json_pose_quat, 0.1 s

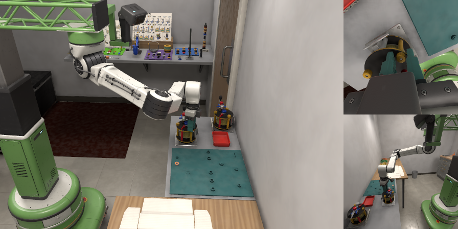R 777 130 109, 0 0 -100, -28 -96 0, 24. Base. Camera 784 -1064 897, -8 86 -51, 100 10 1
{"arm": {"position": [0.777, 0.130, 0.109], "rotation": [0.001, 0.990, -0.142, 0.001], "gripper": 0.024}, "base": [0.000, 0.000, 0.000]}

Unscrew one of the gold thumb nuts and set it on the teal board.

{"arm": {"gripper": 0.000}}
